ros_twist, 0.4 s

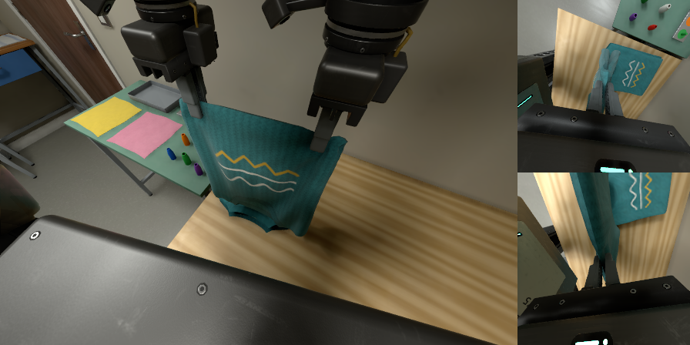R 326 -20 1246, 0 0 -100, 99 -14 0, 7. L 354 183 1245, 0 1 -100, 99 -13 0, 7. Base. Head 14 54. Camera 122 18 1428, 56 14 -81, 25 -97 0

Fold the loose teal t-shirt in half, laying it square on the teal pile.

right_twist: {linear: {x: 0.000, y: 0.000, z: 0.000}, angular: {x: 0.00, y: 0.00, z: 0.00}}
right_gripper: {position: 0.005}
left_twist: {linear: {x: 0.000, y: 0.000, z: 0.000}, angular: {x: 0.00, y: 0.00, z: 0.00}}
left_gripper: {position: 0.005}
cmd_vel: {linear: {x: 0.000, y: 0.000}, angular: {z: 0.000}}
head: {pan: 0.00, tilt: 0.00}
